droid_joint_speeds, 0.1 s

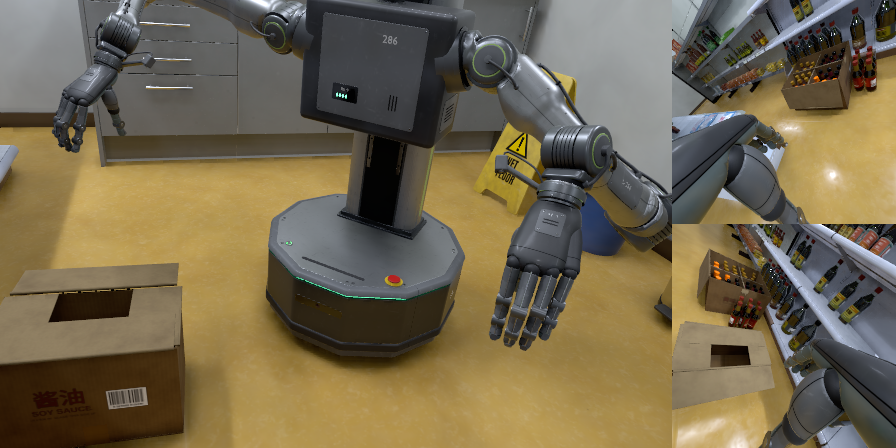R joints -16 102 128 60 -43 52, 470 -523 561, 0 0 -100, 100 0 0, 114, tips 18 -13 147, 25 124 148, 5 125 149, -15 125 145, -33 123 122. L joints 19 59 123 52 -91 32, 567 451 561, 0 0 -100, -100 0 0, 114, tips 18 13 147, 25 -124 148, 5 -125 149, -15 -125 145, -33 -123 122. Torso joints 292. Camera 1235 457 1001, -80 -36 -48, -46 88 9

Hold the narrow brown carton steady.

[0.08, -0.10, -0.02, 0.06, -0.12, -0.11, 0.00, 0.000, 0.000, 0.000, 0.000, 0.000, 0.000, 0.000, 0.000, 0.000, 0.000, 0.000, 0.000, 0.000, 0.000, 0.000, 0.02, -0.01, 0.02, 0.00, -0.04, 0.01, 0.00, 0.000, 0.000, 0.000, 0.000, 0.000, 0.000, 0.000, 0.000, 0.000, 0.000, 0.000, 0.000, 0.000, 0.000, 0.000, 0.000]
